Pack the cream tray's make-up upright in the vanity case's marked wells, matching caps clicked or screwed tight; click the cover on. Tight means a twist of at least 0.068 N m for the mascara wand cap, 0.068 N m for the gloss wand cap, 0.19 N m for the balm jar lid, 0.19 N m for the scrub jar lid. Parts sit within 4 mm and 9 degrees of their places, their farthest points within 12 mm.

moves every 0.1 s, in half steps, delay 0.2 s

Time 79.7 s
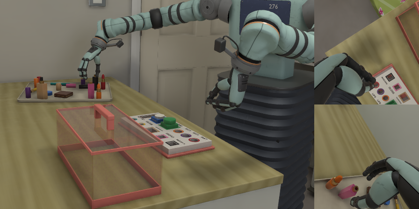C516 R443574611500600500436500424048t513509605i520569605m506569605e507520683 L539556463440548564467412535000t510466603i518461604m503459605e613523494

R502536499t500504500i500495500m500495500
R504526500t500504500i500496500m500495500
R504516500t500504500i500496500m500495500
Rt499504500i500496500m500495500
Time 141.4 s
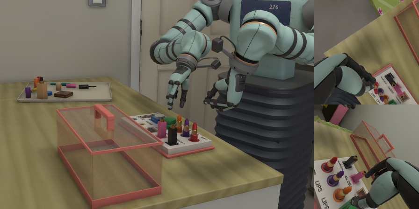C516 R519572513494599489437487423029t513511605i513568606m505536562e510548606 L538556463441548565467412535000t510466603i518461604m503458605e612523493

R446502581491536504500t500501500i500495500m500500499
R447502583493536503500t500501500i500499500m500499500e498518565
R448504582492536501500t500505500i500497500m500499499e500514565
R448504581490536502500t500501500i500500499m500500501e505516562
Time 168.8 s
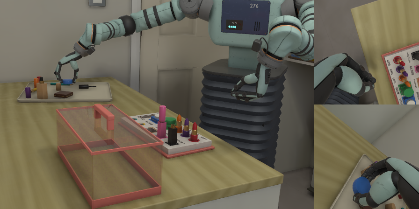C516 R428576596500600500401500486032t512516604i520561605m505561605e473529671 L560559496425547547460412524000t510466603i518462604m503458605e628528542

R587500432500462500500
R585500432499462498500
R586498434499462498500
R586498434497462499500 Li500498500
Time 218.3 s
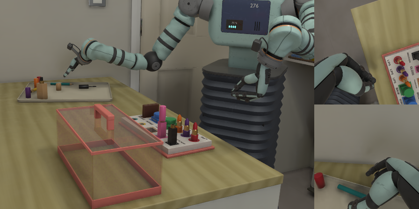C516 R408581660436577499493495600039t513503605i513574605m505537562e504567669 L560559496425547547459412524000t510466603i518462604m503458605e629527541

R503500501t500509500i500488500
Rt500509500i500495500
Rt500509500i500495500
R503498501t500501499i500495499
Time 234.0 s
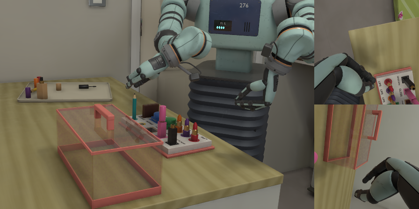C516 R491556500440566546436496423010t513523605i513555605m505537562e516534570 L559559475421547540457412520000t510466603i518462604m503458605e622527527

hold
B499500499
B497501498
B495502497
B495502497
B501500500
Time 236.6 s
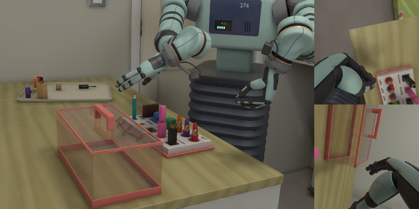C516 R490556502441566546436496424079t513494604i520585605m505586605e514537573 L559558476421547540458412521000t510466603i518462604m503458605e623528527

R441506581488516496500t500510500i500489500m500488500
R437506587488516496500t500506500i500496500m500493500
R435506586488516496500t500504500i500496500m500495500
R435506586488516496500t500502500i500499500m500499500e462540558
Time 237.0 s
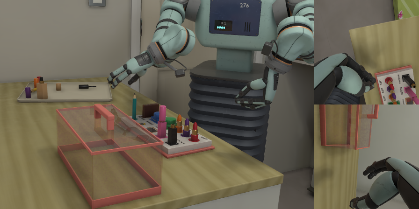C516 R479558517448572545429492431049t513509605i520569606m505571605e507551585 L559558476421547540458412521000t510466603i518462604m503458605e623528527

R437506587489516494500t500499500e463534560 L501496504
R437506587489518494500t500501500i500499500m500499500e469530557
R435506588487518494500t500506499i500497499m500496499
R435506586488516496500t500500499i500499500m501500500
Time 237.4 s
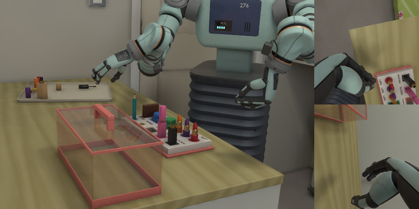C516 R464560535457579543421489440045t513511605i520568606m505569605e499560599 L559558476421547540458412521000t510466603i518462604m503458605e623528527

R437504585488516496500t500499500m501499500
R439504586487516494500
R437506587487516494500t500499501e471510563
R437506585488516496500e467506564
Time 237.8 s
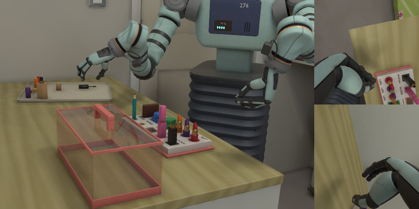C516 R450562554465585540413487452043t513512604i520567606m506567605e494565613 L559558476421547540458412521000t510466603i518462604m503458605e623528527

R438506584488516496500e473504562
R439506586487516494500e477502563
R439506586487516494500
R439506586487516494500
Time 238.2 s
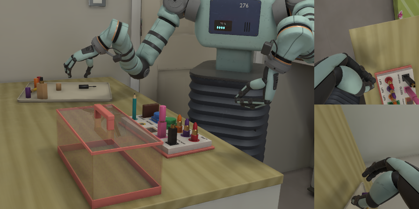C516 R436564572474590534408487464043t512511605i520567606m506567605e487566628 L559558476421547540458412521000t510466603i518462604m503458605e623528527

R437504585488514496500
R438504584488514496500e477488563
R439506586487516494500e478484560
R439506586487516494500
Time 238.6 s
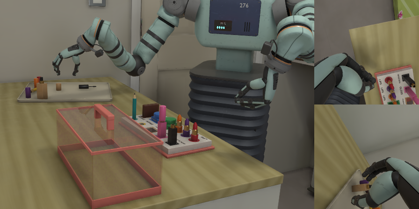C516 R421566591481594528404488476043t513511605i520567606m506567605e483565642 L559558476421547540458412521000t510466603i518462604m503458605e623528527

R439506586488516496500
R439506586488516496500
R441504585488514496500
R441504585488514496500e483474543
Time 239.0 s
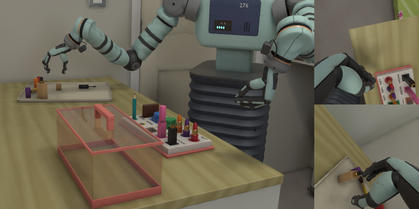C516 R407569609489597520401491489043t513511605i520567606m506567605e480561653 L559558476421547540458412521000t510466603i518462604m503458605e623527527

R439504586488516496500e481472540
R439506586486516497500
R441506585485516495500
R442504583488514496500
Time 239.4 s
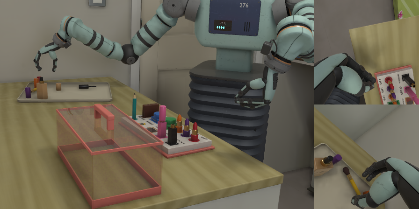C516 R393571628495599511400495501043t513511605i520567606m506567605e476555662 L559558476421547540458412521000t510466603i518461604m503458605e623527527

R447508574490514497500
R462514558492510497500
R477514539495506498500
R490506519498504501500
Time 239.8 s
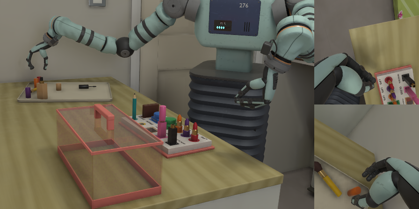C516 R380573644500600501401500512043t513511605i520567606m506567605e471549665 L559558476421547540458412521000t510466603i518461604m503458605e623527527

hold
hold
hold
Li500499500
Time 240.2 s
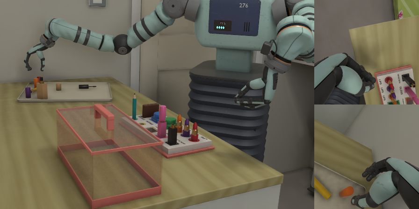C516 R378575648500600500401500515043t513511605i520567606m506567605e470548665 L559558476421547540458412521000t510466603i518461604m503458605e623527527

hold
R504496499
hold
R504496499
hold
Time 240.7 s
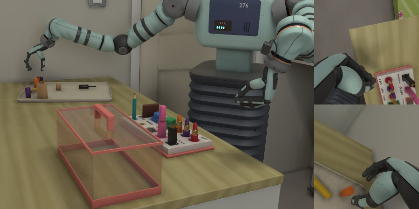C516 R378575648500600500401500515043t513511605i520567606m506567605e470548665 L559558476421547540458412521000t510466603i518462604m503458605e623527527

hold
R503514501t500501500i500499500m500499500
R504534500t500507500i500493500m500493500
R504544500t500512500i500488500m500488500
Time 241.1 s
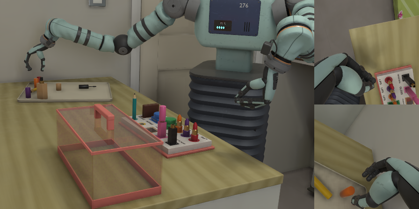C516 R378576647500600500401500514043t513511605i520567606m506567605e471549665 L559558476421547540458412521000t510466603i518462604m503458605e623527527

R503544501t500512500i500487500m500488500
R503532501t500502500i500498500m500499500
R503518501t501506498i499496499m499497499
R503508501t500504500i500497500m500496500
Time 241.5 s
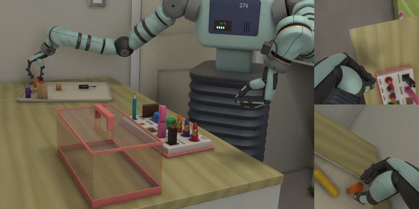C516 R378586647500600500401500515020t513522605i520555606m506555605e472551664 L559558476421547540458412521000t510466603i518462604m503458605e623527527

Rt500503499i500496499m500498499
Rt500505499i500496499m500498499
Rt500504498i499497499
R502492499500498500500t501504499
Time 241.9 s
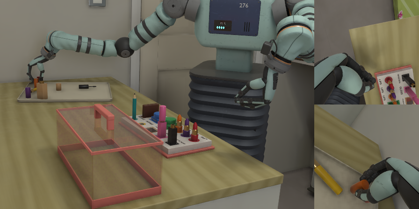C516 R378588647500600500401500515016t513524604i520553605m506554605e472551664 L559558476421547540458412521000t510466603i518462604m503458605e623527527

R507472495t501503500 Li501498500
R517452489500496500500m500499500
R540458465500488500500
R565472440500480500500t501505499i500496499
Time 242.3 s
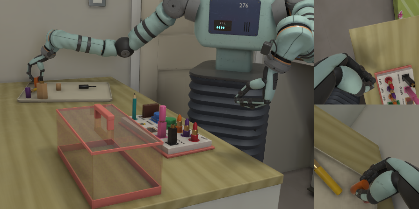C516 R379584646500600500401500513016t513525604i520553605m505553604e473551665 L559558476421547540458412521000t510466603i518462604m503458605e623527527

R576480430500478500500m500498500
R579484426500476500500t501506498i500495499e532528500
R578486424499476498500m500497499
R579486426499476498500t501506498
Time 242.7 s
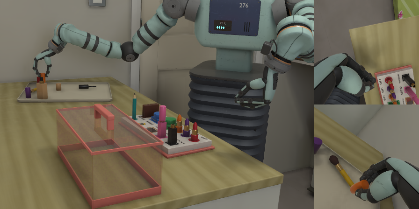C516 R393579633499600500400499499015t513525604i520553605m505553605e480558666 L559558476421547540458412521000t510466603i519462604m503458605e623527527

R579486426499476498500
R579486426499474498500
R579486426499474498500 Li500498500
R578484424499476498500
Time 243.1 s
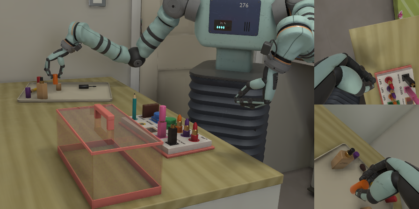C516 R410576617499600501402500481014t513525604i520552605m505552604e486563664 L559558476421547540458412521000t510466603i519462604m503458605e623527527

R578484424497476499500
R578486424497476499500
R579486426499476498500
R579484426499476498500
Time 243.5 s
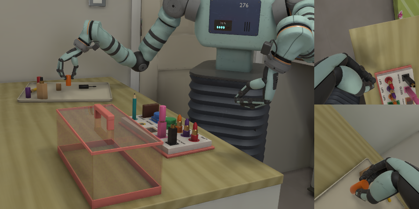C516 R427574601499600500407499463014t513525604i520552605m506552604e490567659 L559558476421547540458412521000t510466603i518462604m503458605e623527527

R578484424499476498500
R578486424500474500500
R579486426500474500500
R577484427499476498500
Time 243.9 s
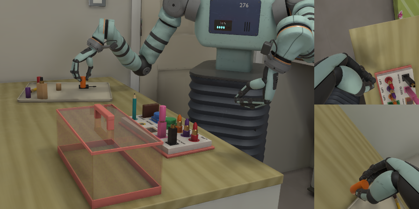C516 R444571585500600500415500447014t513525604i520552605m506552604e492570650 L559558476421547540458412521000t510466603i518462604m503458605e623527527

R577484427499476498500
R577484427499476498500
R577484427499476498500
R577486429499476498500
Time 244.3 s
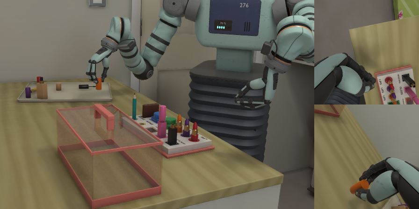C516 R461568568500600501427500432014t513525604i520552605m506552604e495571637 L559558476421547540458412521000t510466603i518462604m503458605e623527527

R577486429498476501500
R577484429498476501500e507492441
R575484428499476498500e506488440
R575486428499476498500
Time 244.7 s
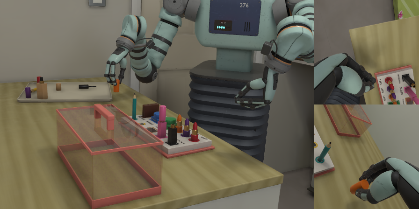C516 R478566552499600500440500420014t513525604i520552605m506552604e498571624 L559558476421547540458412521000t510466603i518462604m503458605e623527527

R577484429499476498500
R576484430499476498500
R576486430497476499500
R577484429497476499500e497470443
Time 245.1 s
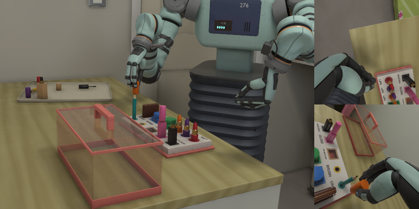C516 R495563536500600501456501410014t513525604i520552605m506552604e502567610 L559558476421547540458412521000t510466603i518462604m503458605e623527527

R576484430498476501500e484460442
R573488429500476500500e491458443
R572498431499478498500e506464448
R567510440497480497500e501468459
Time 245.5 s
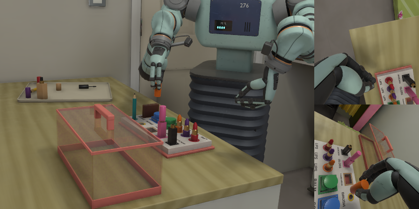C516 R512561520499600501473500404014t513525604i520552605m506552604e502559597 L559558476421547540458412521000t510466603i518462604m503458605e623527527

R543526462497486497500e493482481
R517538483497494499500
R503526497
R501508502499498498500
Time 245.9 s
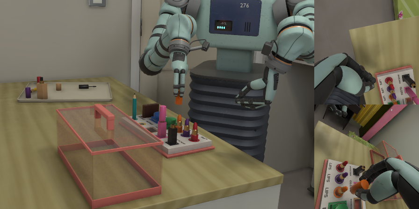C516 R524565509499600501485501401014t513525604i520552605m506552604e502556592 L559558476421547540458412521000t510466603i518461604m503458605e623528527

hold
hold
hold
hold
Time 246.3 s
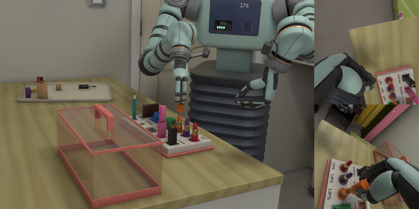C516 R525568508500600500486500401014t513525604i520552605m506552604e502556593 L559558476421547540458412521000t510466603i518461604m503458605e623527527

R498496505
hold
Li500499500
hold
hold
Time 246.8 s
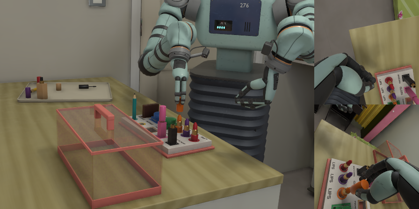C516 R524568509500600500486500401014t513525604i520552605m506552604e502556593 L559558476421547540458412521000t510466603i518461604m503458605e623527527

R500500500499500498500
R499502498
R499502498499500496500
R499502498
R498506501499500498500t502506499i499495499
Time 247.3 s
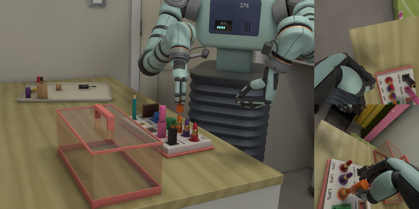C516 R524568508501600500486500401014t513525604i520552605m506552604e501556593 L559558476421547540458412521000t510466603i518462604m503458605e623527527

R499512503
R501522502
R501530502
R499528503
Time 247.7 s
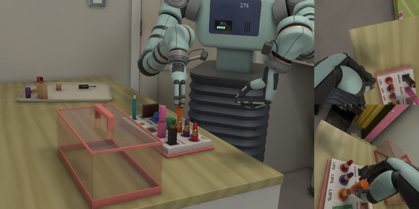C516 R524571508503600500486500401014t514525604i520552606m505552604e501557595 L559558476421547540458412521000t510466603i518462604m503458605e623527527

R501520504
R501512504
R501508502
R501504502
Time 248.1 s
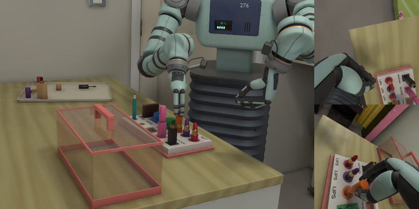C516 R524577508503600500486500401014t514525604i520552606m505552604e501559597 L559558476421547540458412521000t510466603i518462604m503458605e623527527

hold
hold
Rt501510497i498493497m500497499
Rt502521492i498488495m499492497
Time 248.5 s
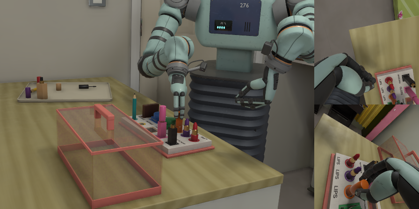C516 R524578508503600499486500401014t514525604i520552606m505552604e501559597 L559558476421547540458412521000t510466603i518462604m503458605e623527527

R501500502t503532485i497482493m499487494
Rt504534482i497481492m499486493
Rm499485493 Li501498500
R499502503i495480491
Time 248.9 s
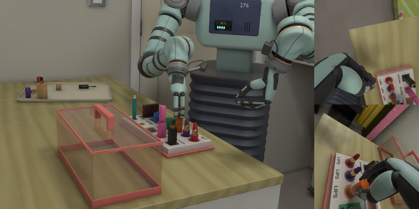C516 R524578508503600499486500401011t514527604i521551605m505551604e501559597 L559558476421547540458412521000t510466603i518462604m503458605e623527527

R499504503t505532483m500485492
R501510502t506530484i493479490
R501514502i491478489m503490494
R499518503t510524487i491474487m503493496
